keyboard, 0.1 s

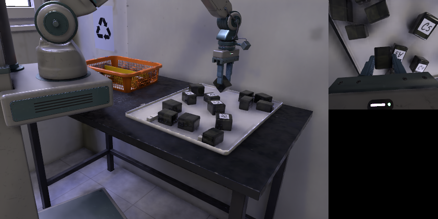R 247 286 1020, 3 100 -2, -75 0 -67, 42. Base. Camera 379, 1 38 92, 100 -3 0

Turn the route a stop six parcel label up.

> d7 r2 s29 i5 e4 j3 x4
